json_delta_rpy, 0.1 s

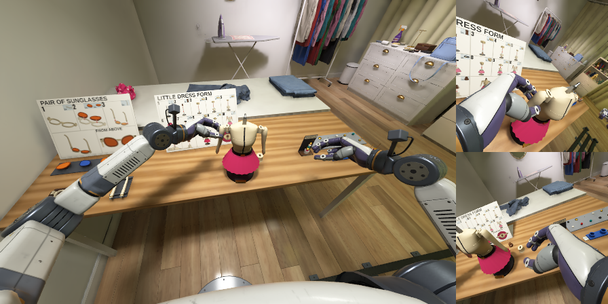R 448 -372 233, 35 74 -57, 90 -43 0, 22, tips 15 28 125, 23 65 126, 7 65 125, -10 40 66, -21 39 60. L 592 -45 245, -14 -90 -41, -99 15 1, 20, tips 15 -28 124, 24 -63 126, 6 -62 125, -10 -43 56, -22 -42 51. Base. Head -8 46. Camera 130 -11 614, 69 -10 -72, -14 -99 0

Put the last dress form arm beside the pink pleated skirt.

{"left": {"position": {"x": 0.0, "y": 0.0, "z": -2.1}, "rotation": {"roll": 0.0, "pitch": -0.2, "yaw": 0.0}, "grip": 0.05}}
